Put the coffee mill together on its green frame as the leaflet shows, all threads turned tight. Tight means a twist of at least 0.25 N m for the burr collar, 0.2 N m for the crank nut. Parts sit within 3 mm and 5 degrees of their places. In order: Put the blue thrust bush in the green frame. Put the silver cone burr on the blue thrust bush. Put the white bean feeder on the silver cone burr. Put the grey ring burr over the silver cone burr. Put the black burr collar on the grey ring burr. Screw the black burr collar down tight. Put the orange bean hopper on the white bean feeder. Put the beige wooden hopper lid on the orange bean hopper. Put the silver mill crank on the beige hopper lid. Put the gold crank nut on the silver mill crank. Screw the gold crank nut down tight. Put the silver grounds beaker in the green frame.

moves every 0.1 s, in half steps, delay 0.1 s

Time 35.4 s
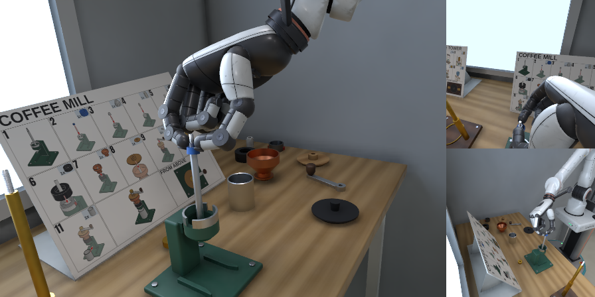C520 R488542367465582455420500561002t526548654i525581658m509563594r486559585l470557577e614430342

R504500505
Rt498504499i501496498
R504500505
hold
Rt498505497i501495497
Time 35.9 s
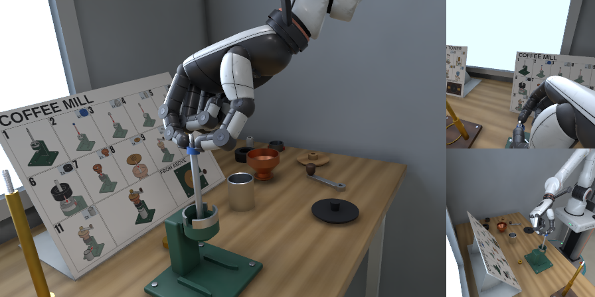C520 R488542367465582455420500561002t526548655i526581658m509563595r486559585l470557577e614430342

Rt498506497m500500498r499501498l500501498
R503498503m500501497r499501497
R503494503m500501496r500501497l500501497
R503490503r500501497l500501498
R504486505m500500498l500501498
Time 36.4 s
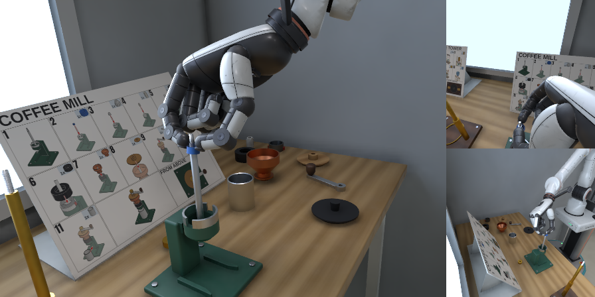C520 R488541367465582455420500561003t524548655i526581658m509564591r486560582l469558574e615430342

R504486505
R503488503
R503486503
R505486502
R503488503
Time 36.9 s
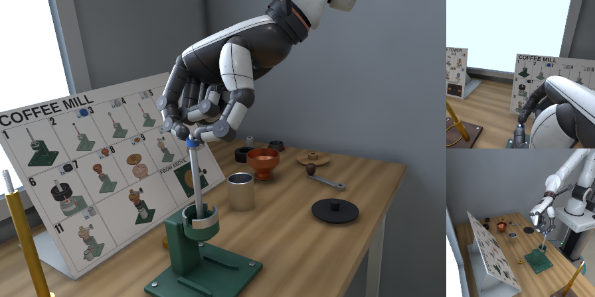C520 R488538367465582455421500561003t524548655i526581658m509564590r486560580l468559572e616429342

hold
hold
hold
R503488501
R502476499
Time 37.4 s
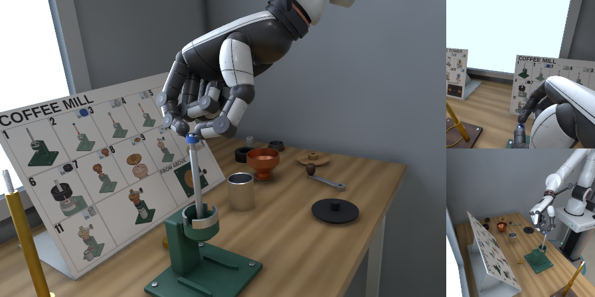C520 R488537368465582455421500561003t523548655i526581658m509564590r486560580l468559572e617429341

R504466499498500501500
R507464502496502500500
R516476507485508495500t501504498i500496498
R524496512474514493500t501503498m500499503r500500502l501499502
R529508514467518491500m500499504r500499503l501499503
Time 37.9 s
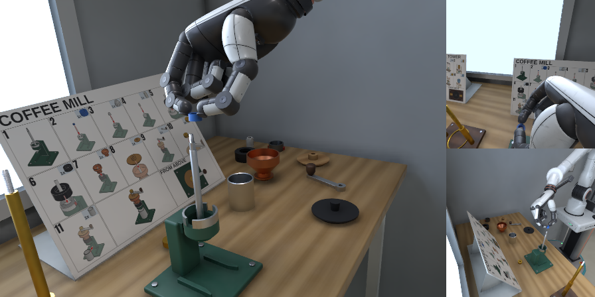C520 R490530368464579450423506564003t523548655i526581658m509564590r486560580l469559573e621429339

R532514516465520488500t502504498m500499504r500499503l501499503
R532518516465520486500m500500503r500499502l501499502
R529522514465520486500
R527526513464520484500m500501500l501500500
R526528511465518481500t500505498i501495497m500500498r500501499
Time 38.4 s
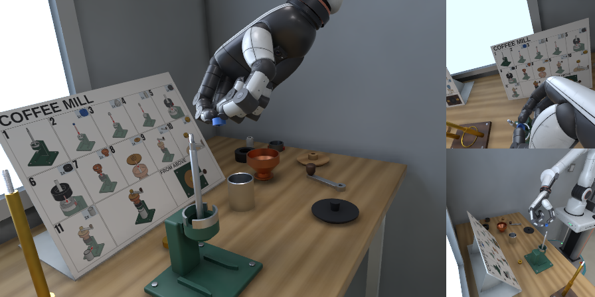C520 R498534371460563433439537571003t525548654i526581658m509563595r486559584l469557576e620429341

R523526510468518482500t500506498m500500497r500501498l500501498
R521526511468518482500i501494497m500501497r500501497
R521526511467518481500m500501497r499501497l500501498
R521528509468518478500l500501498
R522528507468520478500r500501498
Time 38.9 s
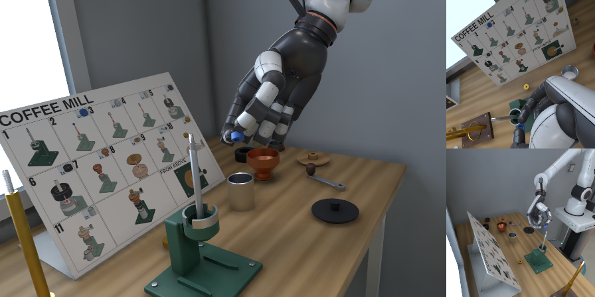C520 R504541374456545423461568562003t524548655i526581657m509564590r486560581l469559574e615430347

R522526507469520480500
R520528507470518477500
R520528507470518477500
R520526507470518477500
R519526505471518475500
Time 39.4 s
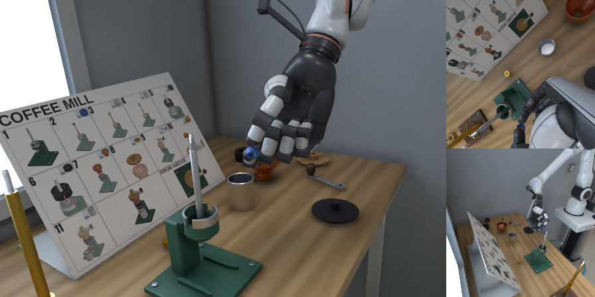C520 R508547375449532421486588545003t524548655i526581657m509564590r486561580l469559572e609432354

R517526504473518474500
R517526506473518474500
R519526505473518474500
R519526504472516472500
R519526504474516471500
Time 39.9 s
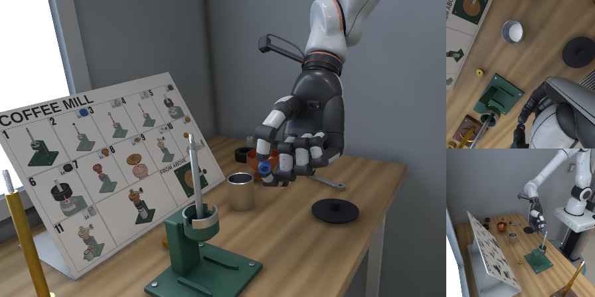C520 R513555377440523424517597516003t524548655i526581657m509564590r486561580l469559572e603436361

R519526505476518471500
R517526506476518471500
R517526504476516471500
R517524504476516471500
R519524504477516468500
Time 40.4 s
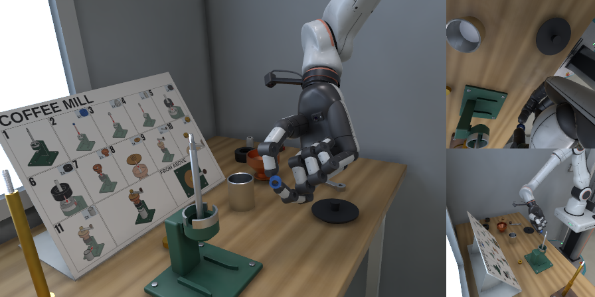C520 R518563379433523429545589487003t524548655i526581657m509564590r486561580l469559572e598441369

R517524504479516467500
R517524504481514467500
R517524504480514465500
R517524504482514464500
R517524504482514464500
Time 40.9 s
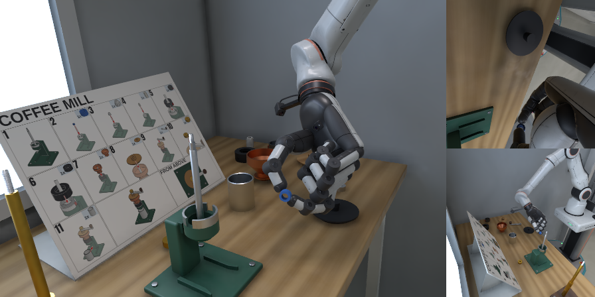C520 R522570380432532435566565462003t524548655i526581657m509564590r486561580l469559572e592447377

R517522504484514463500
R515522505486514463500
R515524505486512463500
R515524505487512462500
R515522505489512461500
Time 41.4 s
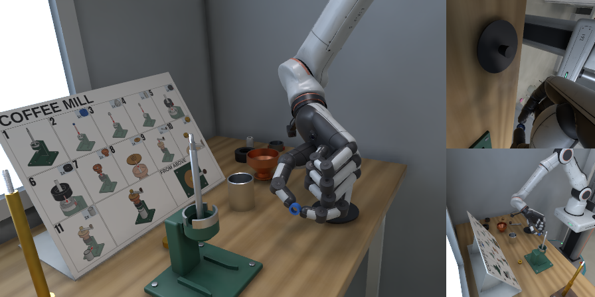C520 R527578382437547438578531445003t524548655i526581657m509564590r486561580l469559572e586455384

R512522504490510463500
R510524505491510465500
R510530503494508474500
R507534502496504484500
R504538499
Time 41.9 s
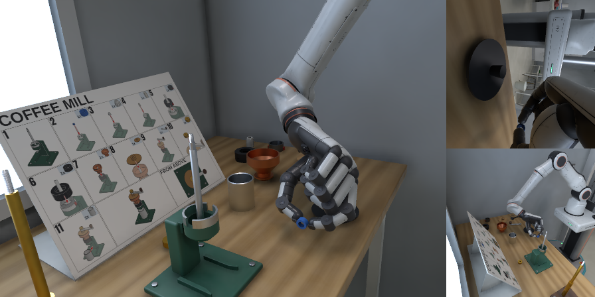C520 R530586383448560438577502437003t524548655i526581657m509564590r486561580l469559572e581464389

R500538500
R502522499
R502506499
hold
Rt501505498i501496498r499500500
